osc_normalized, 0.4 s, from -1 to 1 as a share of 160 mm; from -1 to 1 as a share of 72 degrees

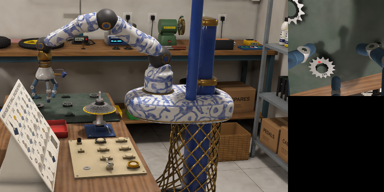R 602 -41 68, -1 1 -100, 74 67 0, 76, tips 0 -46 147, 40 23 147, -40 23 146. Base. Camera 602 2030 689, -22 -93 -28, -98 21 4

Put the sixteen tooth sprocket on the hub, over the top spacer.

[0.212, -0.270, -0.146, 0.001, -0.004, -0.007, -0.08, 0.000, 0.000, 0.000, 0.000, 0.000, 0.000, 0.000, 0.000, 0.000, 0.000, 0.000, 0.000]
